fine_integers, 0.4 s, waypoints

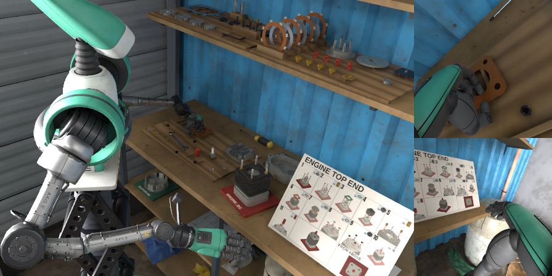R 383 -293 166, 51 29 -81, 84 -38 39, 96, tips 15 -21 118, 21 115 119, 4 116 120, -12 116 116, -28 111 97. L 381 607 13, -1 1 -100, -82 -57 0, 7, tips 18 -31 107, 18 -61 108, 6 -44 66, -10 -42 58, -22 -41 52. Base. Camera 184 -1098 1038, 13 84 -52, 99 -12 5
38287,-29285,16551,23760,17134,9348,9600,1549,-2073,11814,2143,11533,11872,368,11573,12011,-1215,11559,11646,-2765,11142,9722,38141,60695,1285,-27792,14548,290,673,1757,-3107,10650,1822,-6121,10804,613,-4438,6552,-979,-4180,5767,-2194,-4147,5239,0,0,0

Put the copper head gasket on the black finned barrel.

38312,-29267,16548,23761,17136,9342,9557,1548,-2092,11804,2139,11538,11869,378,11585,11956,-1213,11539,11695,-2793,11326,9644,38251,60714,2342,-27784,14548,286,251,1740,-3298,10490,1837,-5748,10639,614,-4439,6542,-991,-4106,5811,-2166,-4150,5232,2,-1,0
